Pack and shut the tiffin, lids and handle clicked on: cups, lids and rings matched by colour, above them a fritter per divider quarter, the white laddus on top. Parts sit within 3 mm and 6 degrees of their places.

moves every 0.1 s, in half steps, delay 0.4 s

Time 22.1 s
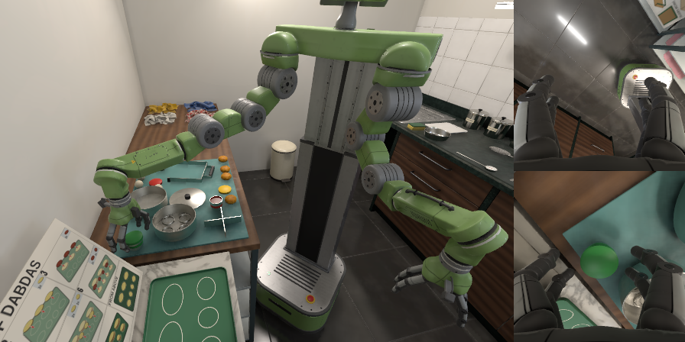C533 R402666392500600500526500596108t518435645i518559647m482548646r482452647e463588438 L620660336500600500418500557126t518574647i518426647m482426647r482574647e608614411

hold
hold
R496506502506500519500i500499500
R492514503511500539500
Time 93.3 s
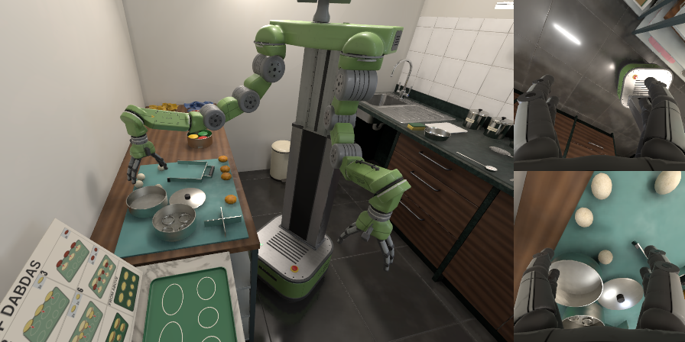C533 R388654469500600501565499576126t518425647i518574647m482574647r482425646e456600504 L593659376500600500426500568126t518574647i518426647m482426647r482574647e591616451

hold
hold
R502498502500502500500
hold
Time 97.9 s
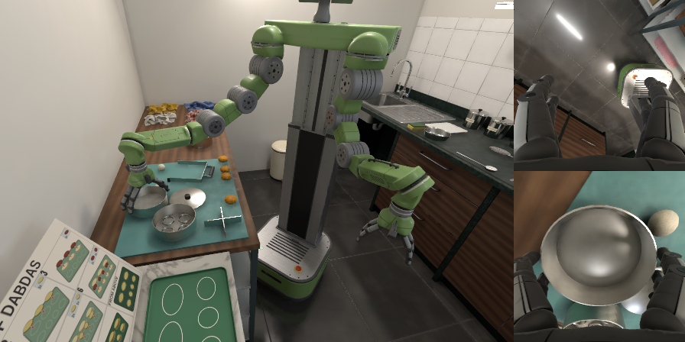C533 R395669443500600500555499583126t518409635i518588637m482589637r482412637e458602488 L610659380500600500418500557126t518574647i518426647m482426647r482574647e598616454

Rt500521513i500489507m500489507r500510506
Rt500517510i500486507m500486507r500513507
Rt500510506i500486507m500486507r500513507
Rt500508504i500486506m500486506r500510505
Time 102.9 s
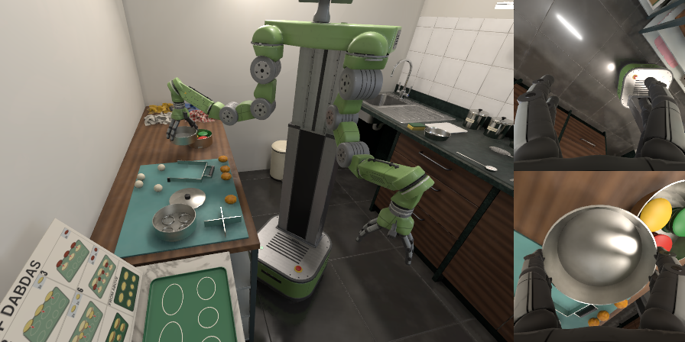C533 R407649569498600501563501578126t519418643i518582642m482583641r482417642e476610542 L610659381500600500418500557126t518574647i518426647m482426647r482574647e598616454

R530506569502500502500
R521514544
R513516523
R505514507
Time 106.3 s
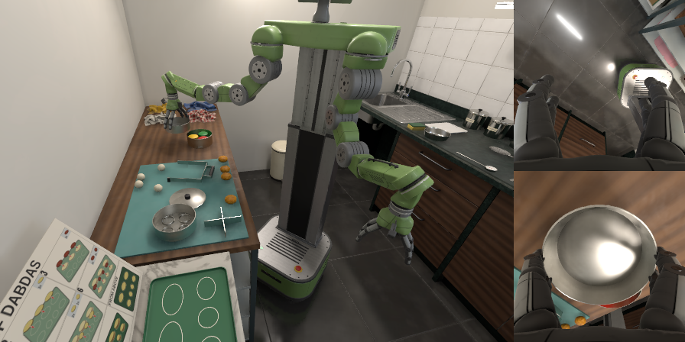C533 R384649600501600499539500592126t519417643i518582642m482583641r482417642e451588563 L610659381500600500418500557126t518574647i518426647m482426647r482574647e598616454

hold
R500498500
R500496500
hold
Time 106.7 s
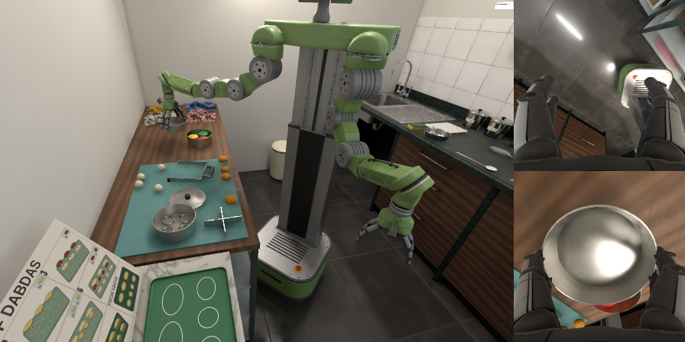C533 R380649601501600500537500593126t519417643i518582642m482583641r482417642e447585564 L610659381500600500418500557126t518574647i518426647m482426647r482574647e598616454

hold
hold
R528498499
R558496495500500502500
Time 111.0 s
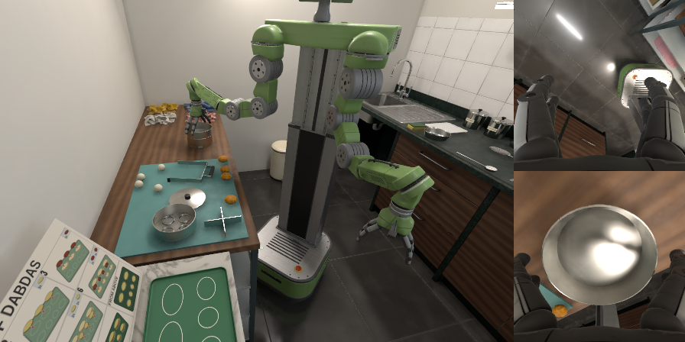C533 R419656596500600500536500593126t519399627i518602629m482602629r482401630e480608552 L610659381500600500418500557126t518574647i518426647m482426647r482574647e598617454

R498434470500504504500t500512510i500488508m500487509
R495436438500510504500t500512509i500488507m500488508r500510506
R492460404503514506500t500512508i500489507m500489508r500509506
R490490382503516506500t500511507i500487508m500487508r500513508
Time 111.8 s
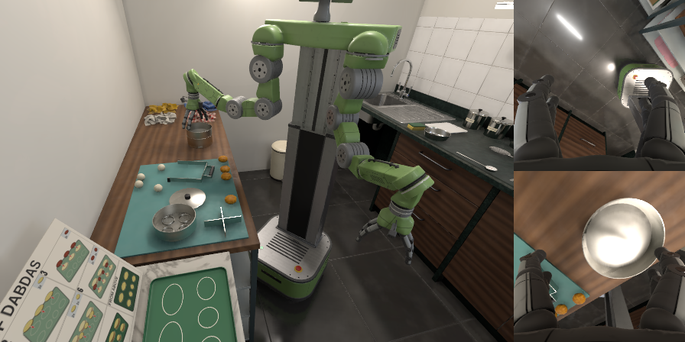C533 R417642578496600502545500589126t518420643i518582642m482581643r482418642e484606543 L610659381500600500418500557126t518574647i518426647m482426647r482574647e598617454

R491518372505524509500i500488500m500488500r500512500
R493518372505524509500t500505500i500488500m500488500r500512500
R495518372505524509500t500509500i500488500m500495500r500510500
R501518371505524509500t500511500i500495500m500495500r500505500
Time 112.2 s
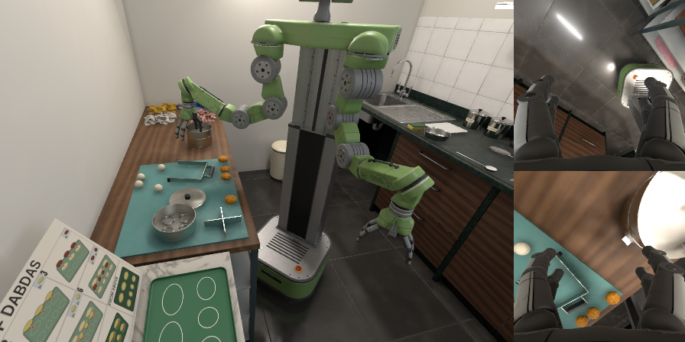C533 R414646551490599508559499581120t518431646i518567647m482564647r482436647e490613532 L610659380500600500418500557126t518574647i518426647m482426647r482574647e598617454

R513518374507524509500t500510500i500495500r500503500
R527518376507524507500t500509500m500497500
R542516378507524507500t500504501i500487500m500489500r500512500
R552518383507524507500t500499500i500498500m500499500r500501500
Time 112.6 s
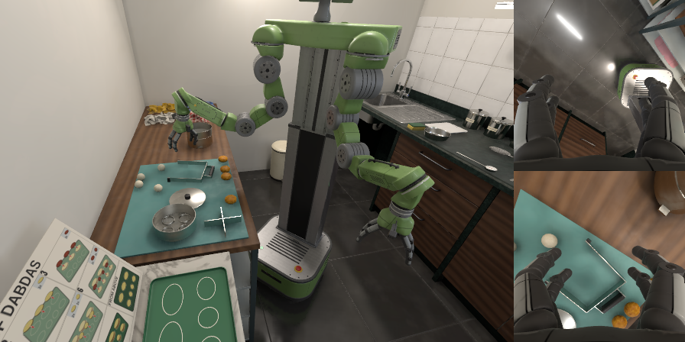C533 R413650524486598516572500569097t518441647i518554647m482554647r482448646e492618524 L610659380500600500418500557126t518574647i518426647m482426647r482574647e598617454

R560518384507522505500t500500499i500499500m500499500r500500501
R563518388504520503500t500502500i500505500m500504500r500495500
R562516394504518503500t500503500i500503500
R557516402504516503500
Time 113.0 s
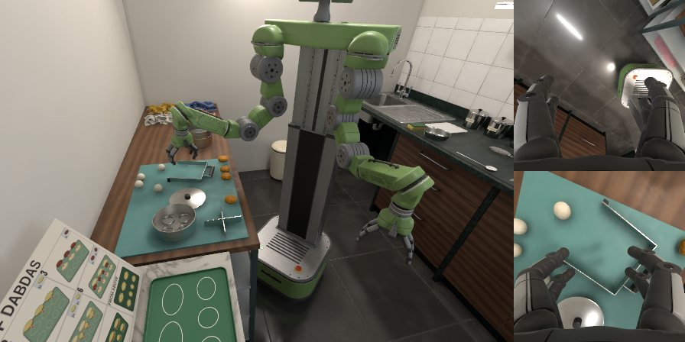C533 R421654498483595525583500555083t518448647i518546647m482546647r482454647e495620517 L610659380500600500418500557126t518574647i518426647m482426647r482574647e598617454

R546512418504512502500
R537510437502510500500
R525506459500506500500
R517504474500504500500
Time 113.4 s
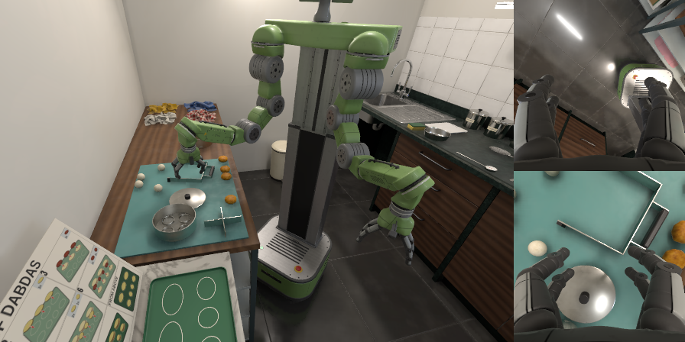C533 R435658473484593533590500543085t518450647i518550647m482550647r482450647e496619508 L610660380500600500418500557126t518574647i518426647m482426647r482574647e598617454

R510502485
R505502493
R503500496
hold
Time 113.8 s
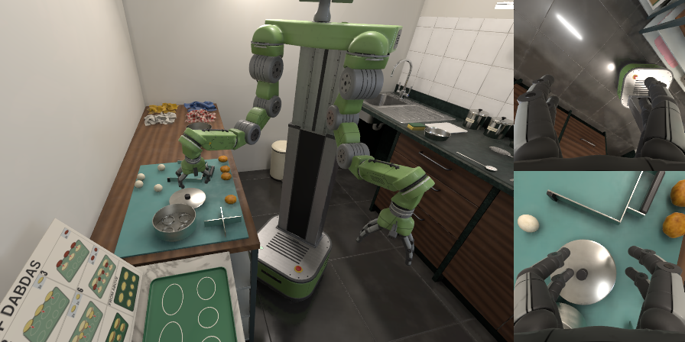C533 R440659464485593535592500539085t518450647i518550647m482550647r482450647e495617503 L610660380500600500418500557126t518574647i518426647m482426647r482574647e598617454

R502498500
hold
hold
hold
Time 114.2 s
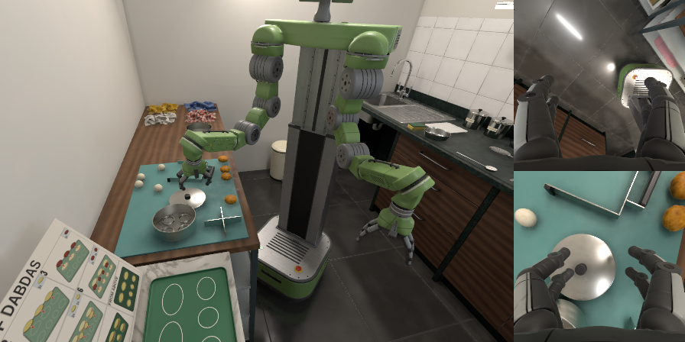C533 R441660463485593535592500539085t518450647i518550647m482550647r482450647e495617502 L610660380500600500418500557126t518574647i518426647m482426647r482574647e598617454

hold
Re500460502
R498500502
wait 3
B496501498
B486505493
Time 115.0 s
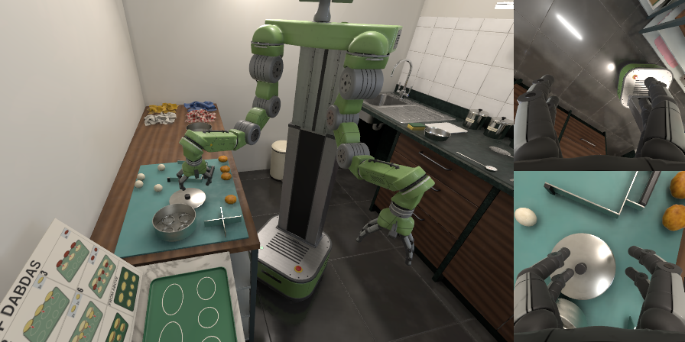C533 R441660463486593535592500539085t518450647i518550647m482550647r482450647e495617502 L610660380500600500418500557126t518574647i518426647m482426647r482574647e598617454

B472510486
B459516479
B449519474
B445521472
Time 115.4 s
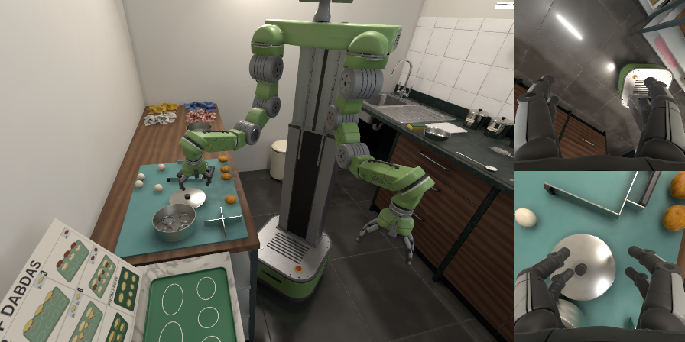C533 R442661466486593535593499537085t518450647i518550647m482550647r482450647e497617504 L611660381501600500419500558126t518574647i518426647m482426647r482574647e599617455

B447520473
B454517476
B465513482
B479508489
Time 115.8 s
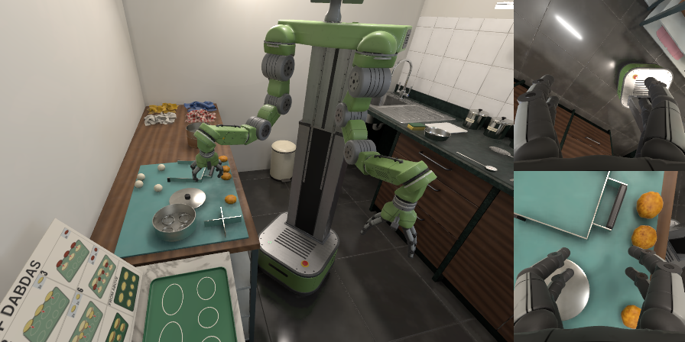C533 R456660486488593535595500531085t518450647i518550647m482550647r482450647e514617521 L619659391500600500423500563126t518574647i518426647m482426647r482574647e613617465

hold
hold
hold
hold
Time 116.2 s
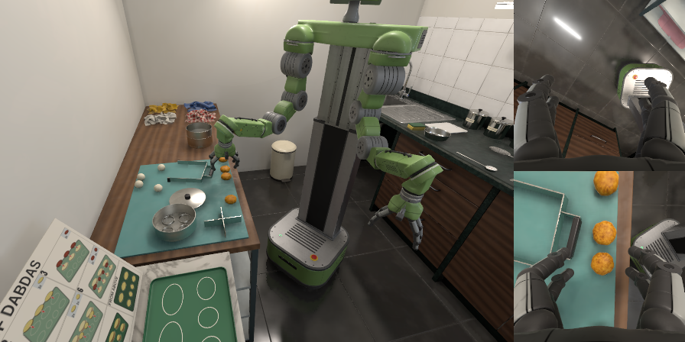C533 R470659502490593536597501526085t518450647i518550647m482550647r482450647e528617532 L627659397500600500426500568126t518574647i518426647m482426647r482574647e624617471

hold
hold
B500500500
hold
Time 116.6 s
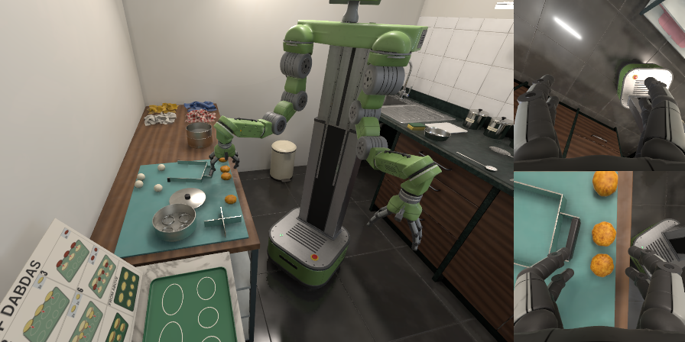C533 R468660501491593536597500526085t518450647i518550647m482550647r482450647e527617532 L625660396500600500426500568126t518574647i518426647m482426647r482574647e623617471

hold
hold
hold
Rt500499500m500488500r500513500
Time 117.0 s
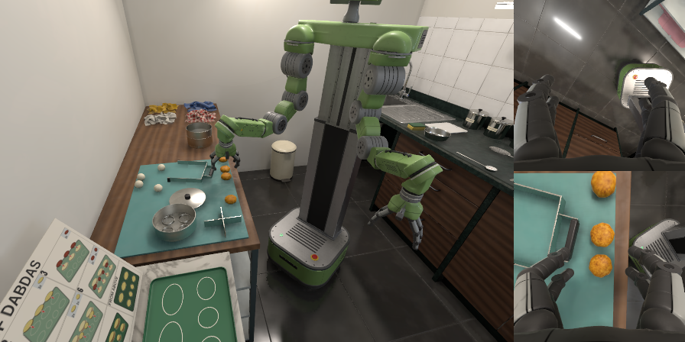C533 R469660501490593536597500526085t518450647i518550647m482550647r482450647e527617532 L626659397500600500426500568126t518574647i518426647m482426647r482574647e623617471

hold
hold
hold
hold
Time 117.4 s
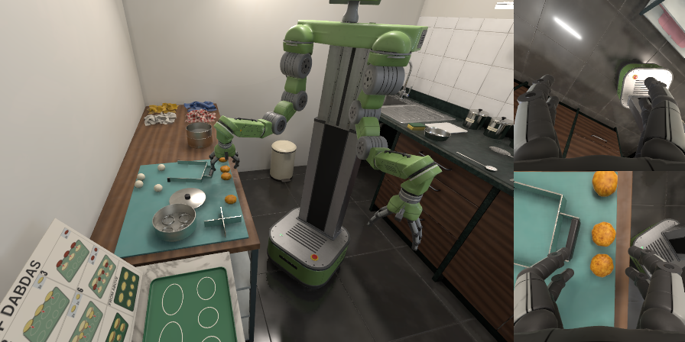C533 R468660501490593536597500526085t518450647i518550647m482548647r482452647e527617532 L625660397500600500426500568126t518574647i518426647m482426647r482574647e623617471

hold
hold
hold
hold
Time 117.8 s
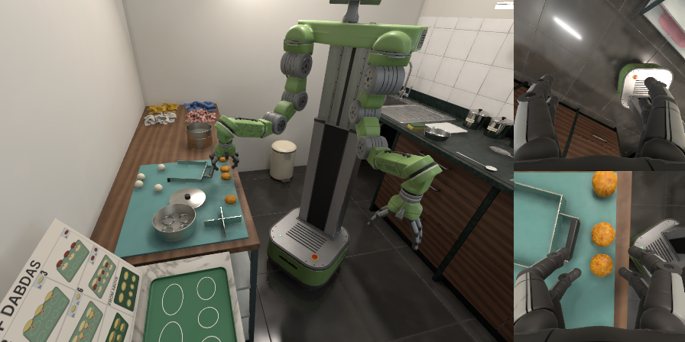C533 R468660501490593536597500526085t518449647i518550647m482538647r482462647e527617532 L625660397500600500426500568126t518574647i518426647m482426647r482574647e623617471

R502516504
R505534505e505518505
R507544507e507516507
R505542505e507512507
R502532504e504514503 Le500498498
R502524502
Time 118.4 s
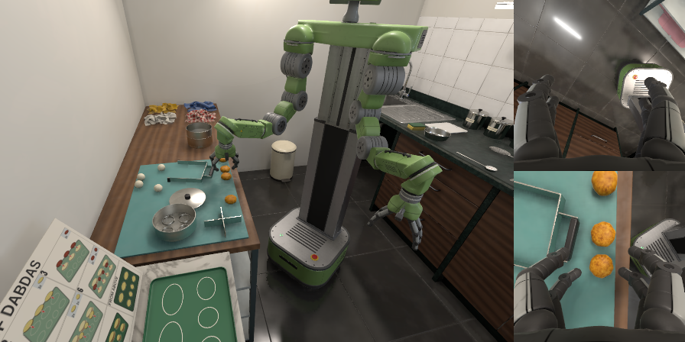C533 R469664502490593536597500526086t518449647i518550647m482538647r482462647e528619533 L625660397500600500426500568126t518574647i518426647m482426647r482574647e623617471

R500516502
R500510502
R500504502
hold
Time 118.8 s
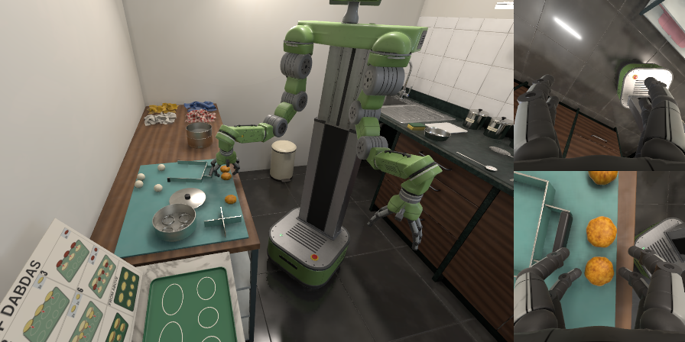C533 R469671502490593536597500526086t518449647i518550647m482538647r482462647e529622534 L626660397500600500426500568126t518574647i518426647m482426647r482574647e623617471

hold
Rm500495500r500505500
hold
Rm500495500
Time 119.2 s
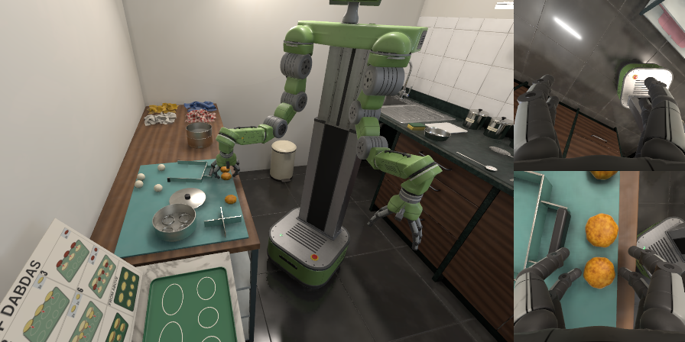C533 R469672502490593536597500526086t518449647i518550647m482538647r482462647e529623534 L625660397500600500426500568126t518574647i518426647m482426647r482574647e623617471

Rm500495500r500504500
Rm500496500r500504500
Rm500496500r500504500
Rm500495500r500505500
hold
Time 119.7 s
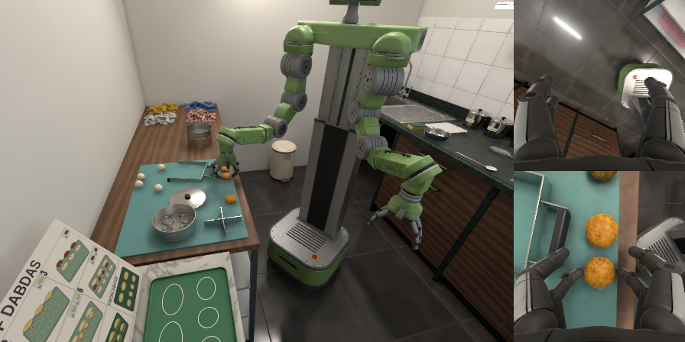C533 R469672502490593536597500526086t518449647i518550647m482533647r482467647e529623534 L625660397500600500426500568126t518574647i518426647m482426647r482574647e623617471

hold
R500476504
R495450511500498500500
R484432530500492500500
R470428554500488500500
R454438582500486500500e500458530 L500498502e500502500
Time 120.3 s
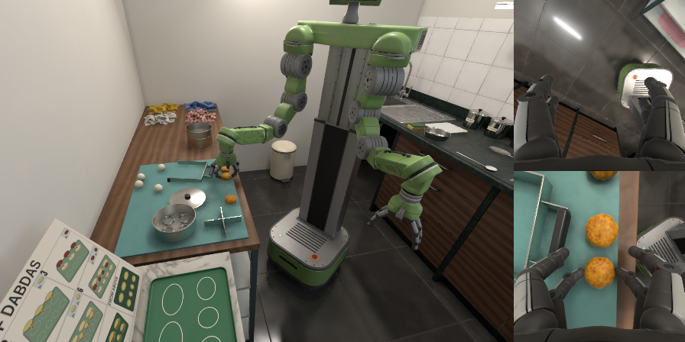C533 R469671502490593536597500526086t518449647i518550647m482531647r482469647e529622534 L625660397500600500426500568126t518574647i518426647m482426647r482574647e623617471

R442454600500484500500
R436468606500480500500
R437476608502478500500
R435476609502478500500
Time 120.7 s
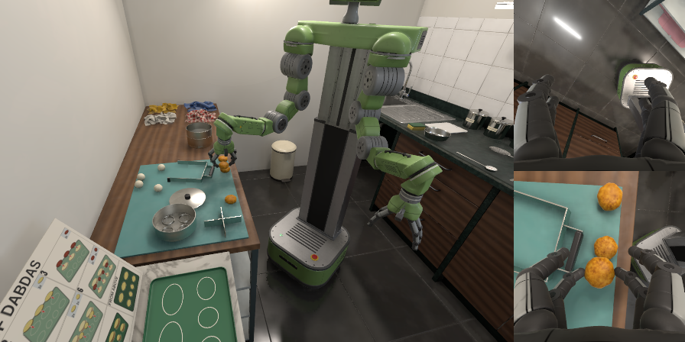C533 R463657512487593535594500533086t518449647i518550647m482531647r482469647e529615538 L626660397500600500426500568126t518574647i518426647m482426647r482574647e623617471

R435476611502476502500
R437476608500476502500
R437474608500476502500
R437474608500476502500
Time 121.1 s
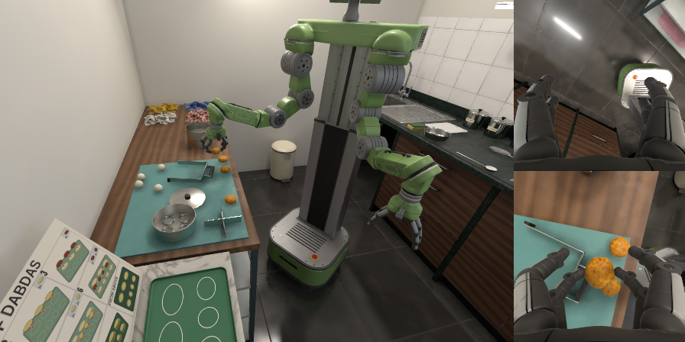C533 R447650538483593532587499549086t518449647i518550647m482530647r482469647e527613545 L625660397500600500426500568126t518574647i518426647m482426647r482574647e623617471

R437476608502476502500
R437476608502478502500
R435474609500478502500
R435474609500478502500
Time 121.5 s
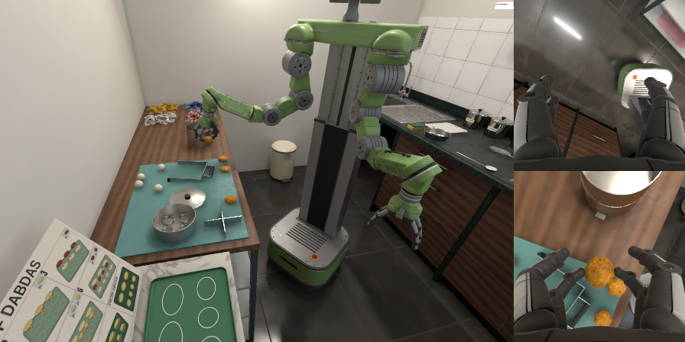C533 R434645560477593528577500564086t518449647i518550647m482530647r482469647e522612551 L625659397500600500426500568126t518574647i518426647m482426647r482574647e623617471

R436476606500480502500
R442480600500482502500
R448484589500484502500
R458496572500488502500
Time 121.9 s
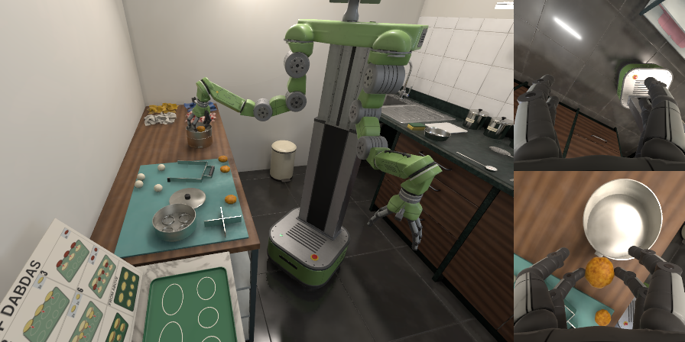C533 R421641580473593525567500574086t518449647i518550647m482530647r482469647e511608559 L625659397500600500426500568126t518574647i518426647m482426647r482574647e623617471

R468508554500492502500
R482516532
R490516517500498502500
R497514506500498502500
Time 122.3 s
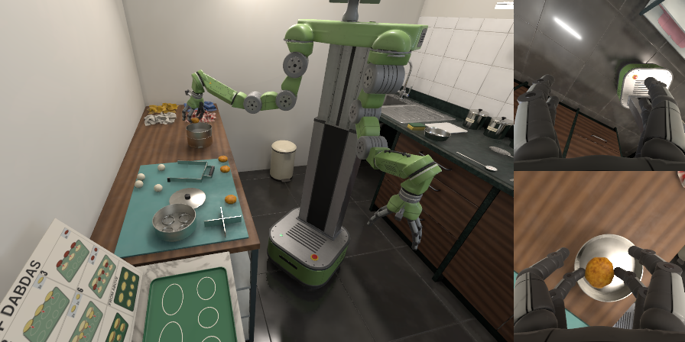C533 R410638599470593521559500581086t518449647i518550647m482530647r482469647e500602568 L625659397500600500426500568126t518574647i518426647m482426647r482574647e623617471

R500510502
R502504500
R502502500
R502500500500498500500
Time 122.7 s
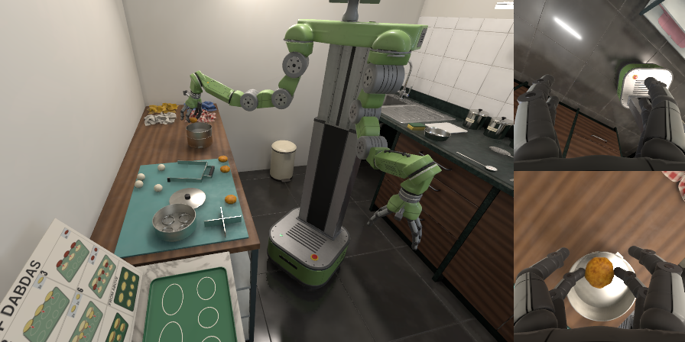C533 R407642604469593521556500583086t518449647i518550647m482530647r482470647e498602571 L625659397500600500426500568126t518574647i518426647m482426647r482574647e623617471

hold
hold
hold
hold
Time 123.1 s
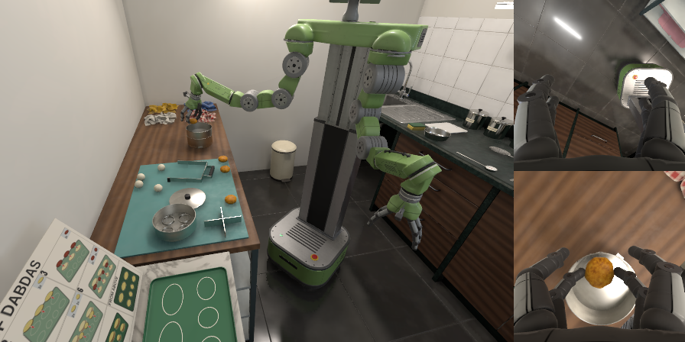C533 R407643604469593521556500583086t518449647i518550647m482530647r482470647e498602571 L625659397500600500426500568126t518574647i518426647m482426647r482574647e623617471

R504498500
R506498497
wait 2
R502496500
hold
R502500500
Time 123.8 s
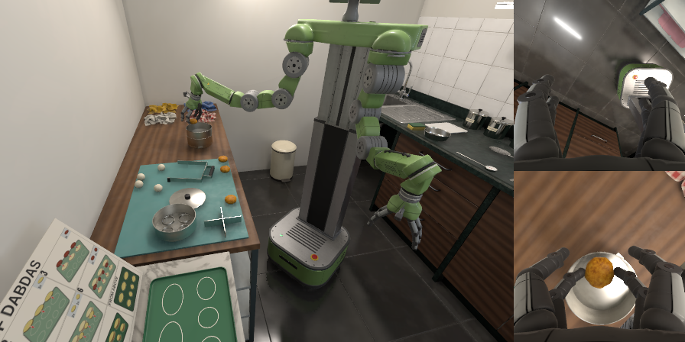C533 R407643604469593521556500583086t518449647i518550647m482530647r482470647e499602570 L625659397500600500426500568126t518574647i518426647m482426647r482574647e623617471

R502520502
R504538502
R504550502
R502548502
R502538502
R502524500
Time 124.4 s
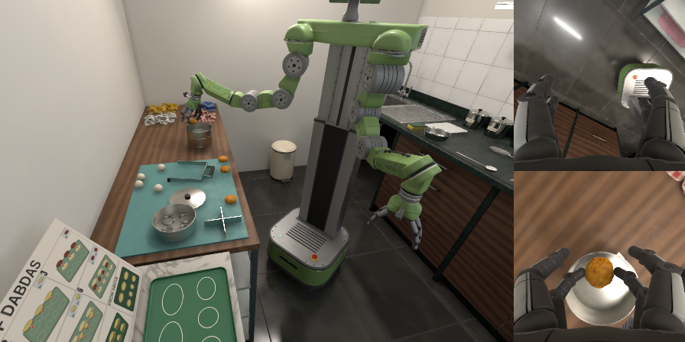C533 R407646604469593520556500583086t518449647i518550647m482530647r482470647e499604570 L625659397500600500426500568126t518574647i518426647m482426647r482574647e623617471

R502512500
R504510500
hold
hold
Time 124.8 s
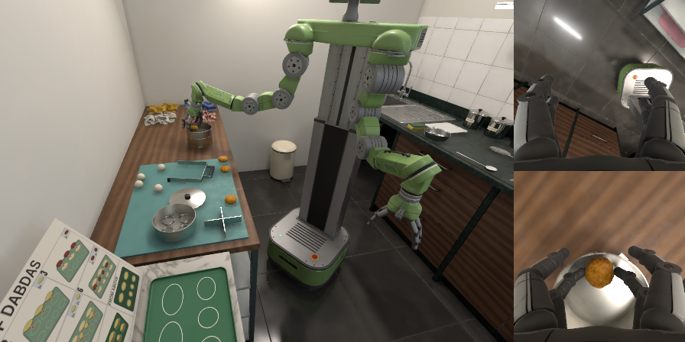C533 R407656604469593521556500583086t518449647i518550647m482530647r482470647e500607570 L625659397500600500426500568126t518574647i518426647m482426647r482574647e623617471

hold
Rm500505500r500495500
hold
Rm500506500r500495500
